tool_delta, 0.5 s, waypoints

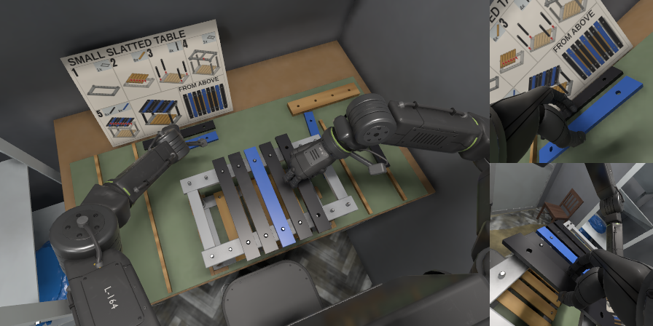R 137 591 207, -1 100 0, -93 -1 -37, 25, tips 13 20 105, 20 57 106, 6 57 105, -9 36 47, -18 35 43. L -192 794 392, 0 100 0, 37 0 -93, 35, tips 13 -16 105, 20 -63 106, 5 -64 106, -8 -33 55, -18 -33 50. Base. Camera 847, 2 92 38, 100 -2 0

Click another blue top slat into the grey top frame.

R499498509487500500485t502522494i499489496m499490496r500500500l500500500 L504501520500500499499t500500500i500500500m500500500r500500500l500500500 B500500500
